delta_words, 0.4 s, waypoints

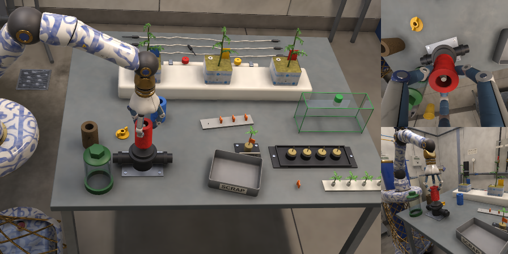R -46 1138 1092, 0 100 0, 75 0 -66, 44, tips 0 -31 146, 25 15 145, -26 14 146. Base. Camera 1326, 6 72 69, 100 -9 0

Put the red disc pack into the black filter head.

R down 23 tipaway 0 close 15t500531486i466476477m534477476 B500500500
